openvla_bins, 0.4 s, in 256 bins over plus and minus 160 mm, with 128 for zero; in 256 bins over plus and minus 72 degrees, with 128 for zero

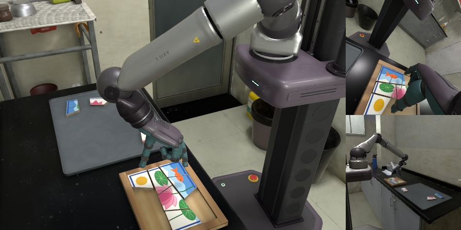R -21 117 784, -6 90 43, 99 0 12, 63, tips 15 -6 125, 15 100 125, 6 44 74, -9 40 66, -22 39 60. Base. Camera 623, -1 -83 -56

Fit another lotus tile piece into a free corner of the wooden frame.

103 91 209 124 181 163 166 128 128 128 128 128 128 128 128 128 128 128 128 128 128 128 128 128 128
